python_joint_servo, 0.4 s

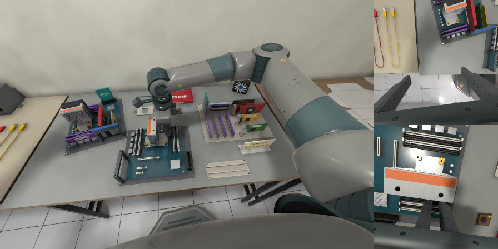R joints 87 18 -95 111 -95 85 9, 505 -5 40, 0 0 -100, 99 -10 0, 16. L joints -2 117 15 114 -61 90 -151, 425 491 307, 0 0 -100, 3 -100 0, 128. Torso joints 621. Base. Head -12 52. Camera 128 -14 559, 60 -12 -79, -20 -98 0
right.servo_j([1.520, 0.318, -1.665, 1.937, -1.661, 1.484, 0.155])
right.gripper.move(0.016)
left.servo_j([-0.040, 2.034, 0.257, 1.981, -1.070, 1.565, -2.636])
left.gripper.move(0.128)
torso.move(0.621)
base.move(0.000, 0.000, 0.000)
head.move(-0.201, 0.902)

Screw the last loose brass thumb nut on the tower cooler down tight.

right.servo_j([1.519, 0.279, -1.664, 1.916, -1.660, 1.488, 0.132])
left.servo_j([-0.042, 2.034, 0.258, 1.980, -1.069, 1.564, -2.636])
